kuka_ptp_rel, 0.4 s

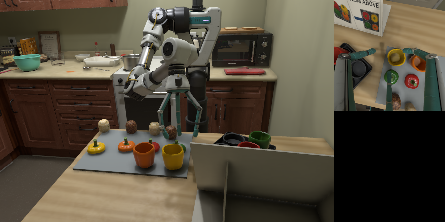R joints 39 18 -40 113 26 -109 163, 626 -98 134, 42 4 -91, -38 -90 -22, 93, tips 0 -53 199, 46 26 199, -46 27 199. Torso joints 454. Base. Camera 1356 -89 544, -91 -7 -40, -5 100 -4

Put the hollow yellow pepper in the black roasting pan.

PTP_REL {A1 -0.09, A2 0.68, A3 0.61, A4 -0.54, A5 -0.06, A6 0.31, A7 0.00}
GRIP(93.6)
